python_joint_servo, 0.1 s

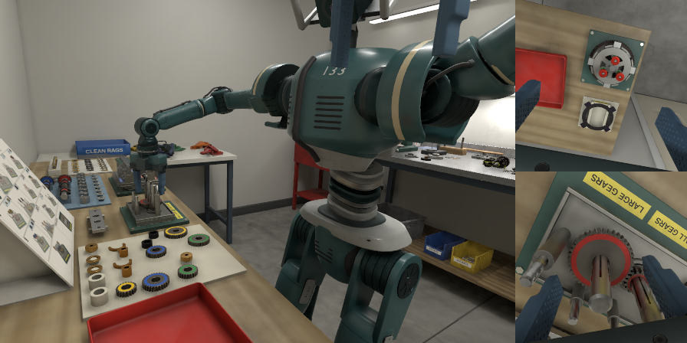R joints 55 87 -72 98 86 -73 -34, 367 -499 79, 0 0 -100, -71 70 0, 76. L joints 5 126 29 117 -43 98 -141, 289 300 433, 0 0 -100, 0 100 0, 110. Torso joints 477. Base. Camera 564 515 379, -50 -83 -23, -86 51 3
right.servo_j([0.956, 1.514, -1.265, 1.711, 1.494, -1.272, -0.588])
right.gripper.move(0.076)
left.servo_j([0.084, 2.191, 0.504, 2.049, -0.743, 1.718, -2.459])
left.gripper.move(0.110)
torso.move(0.477)
base.move(0.000, 0.000, 0.000)

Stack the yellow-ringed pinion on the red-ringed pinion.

right.servo_j([1.009, 1.539, -1.202, 1.762, 1.519, -1.387, -0.572])
